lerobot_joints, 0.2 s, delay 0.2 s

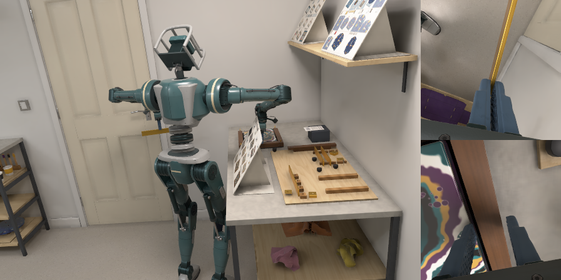R joints 82 60 -109 106 -98 65 113, 403 -284 54, -4 5 -100, -91 -42 1, 38. L joints 80 89 -98 109 -97 73 -32, 349 454 113, 0 0 -100, 80 60 0, 4. Torso joints 465. Base. Camera -1430 -998 770, 81 48 -33, 47 -87 -11
{"right_j1.pos": 81.7, "right_j2.pos": 60.0, "right_j3.pos": -109.5, "right_j4.pos": 105.8, "right_j5.pos": -98.1, "right_j6.pos": 64.9, "right_j7.pos": 112.6, "right_grip.pos": 35, "left_j1.pos": 79.7, "left_j2.pos": 88.8, "left_j3.pos": -98.0, "left_j4.pos": 109.1, "left_j5.pos": -96.6, "left_j6.pos": 72.8, "left_j7.pos": -32.1, "left_grip.pos": 3, "t1.pos": 464.6, "forward.pos": 0.0, "left.pos": 0.0, "turn_left.pos": 0.0}

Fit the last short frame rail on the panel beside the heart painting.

{"right_j1.pos": 84.2, "right_j2.pos": 70.0, "right_j3.pos": -107.1, "right_j4.pos": 101.8, "right_j5.pos": -94.2, "right_j6.pos": 68.6, "right_j7.pos": 97.5, "right_grip.pos": 38, "left_j1.pos": 79.7, "left_j2.pos": 88.8, "left_j3.pos": -98.0, "left_j4.pos": 109.1, "left_j5.pos": -96.6, "left_j6.pos": 72.8, "left_j7.pos": -32.1, "left_grip.pos": 0, "t1.pos": 464.7, "forward.pos": -0.1, "left.pos": -0.1, "turn_left.pos": 0.0}
